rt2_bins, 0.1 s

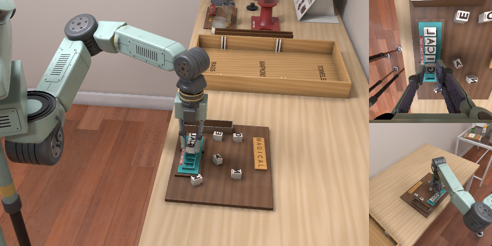R 627 18 79, 0 0 -100, 92 -39 0, 25. Base. Camera 332 -954 852, 22 79 -57, 96 -27 0

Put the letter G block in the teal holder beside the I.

0 128 128 126 128 128 128 218 128 128 128
